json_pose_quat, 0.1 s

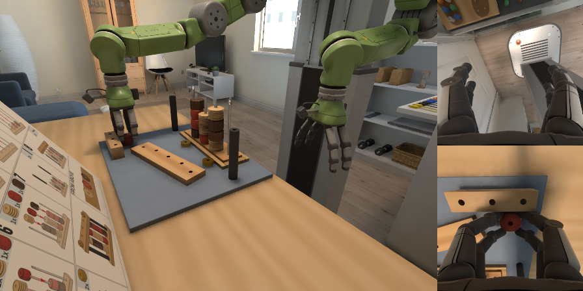R 567 -173 823, 0 0 -100, 2 -100 0, 23, tips 19 -19 146, 18 20 146, -18 16 145, -18 -15 145. L 142 196 808, 0 0 -100, -26 -97 0, 126, tips 18 74 147, 18 -74 147, -18 -74 147, -18 74 147. Base. Camera 665 528 1095, -47 -77 -43, -85 52 0
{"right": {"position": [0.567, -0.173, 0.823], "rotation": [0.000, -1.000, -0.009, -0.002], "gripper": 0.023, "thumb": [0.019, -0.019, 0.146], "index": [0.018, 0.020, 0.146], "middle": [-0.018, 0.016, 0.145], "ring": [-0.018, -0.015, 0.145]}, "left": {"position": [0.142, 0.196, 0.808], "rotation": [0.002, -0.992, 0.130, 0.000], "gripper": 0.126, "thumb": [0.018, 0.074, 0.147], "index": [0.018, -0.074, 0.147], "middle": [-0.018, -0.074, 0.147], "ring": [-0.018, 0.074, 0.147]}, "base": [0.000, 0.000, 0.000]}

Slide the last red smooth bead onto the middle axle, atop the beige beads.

{"right": {"rotation": [0.000, -1.000, -0.009, 0.000], "gripper": 0.008, "thumb": [0.019, -0.005, 0.141], "index": [0.018, 0.001, 0.139], "middle": [-0.018, 0.002, 0.140], "ring": [-0.018, -0.002, 0.140]}}
